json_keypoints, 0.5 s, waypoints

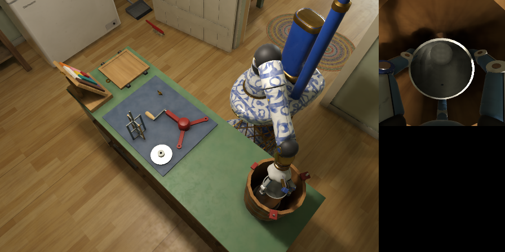R 357 458 199, 16 23 -96, 46 -88 -13, 98, tips 0 -57 147, 49 29 147, -49 30 147. Base. Camera 794 578 1333, -23 -43 -87, -84 54 -4
{"arm": {"points": [337.9, 430.5, 313.7, 329.7, 510.1, 206.4, 384.3, 406.2, 190.6], "thumb": [0.0, -57.5, 146.8], "index": [48.6, 28.7, 147.1], "middle": [-49.4, 29.9, 147.0]}, "base": [0.0, 0.0, 0.000]}

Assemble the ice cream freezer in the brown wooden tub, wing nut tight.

{"arm": {"points": [336.9, 429.3, 315.7, 324.8, 516.2, 209.4, 387.2, 397.4, 191.4], "thumb": [0.0, -67.7, 146.6], "index": [57.0, 33.5, 147.0], "middle": [-57.5, 34.0, 147.0]}}
